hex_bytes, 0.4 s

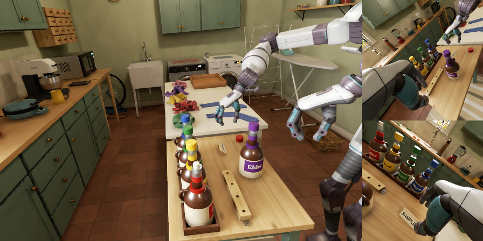R 218 508 1045, 0 100 0, -98 0 -18, 58, tips 22 19 153, 34 97 155, 9 97 155. L 372 347 576, 0 100 0, 89 0 -45, 23, tips 21 -36 153, 34 -79 154, 9 -80 154. Camera 664, -3 42 91, 100 8 0

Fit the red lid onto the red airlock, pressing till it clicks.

5F14DBB067EE7FD7AF83C800800800800800800800800800800800800800800800CE6800800800800800800800800800
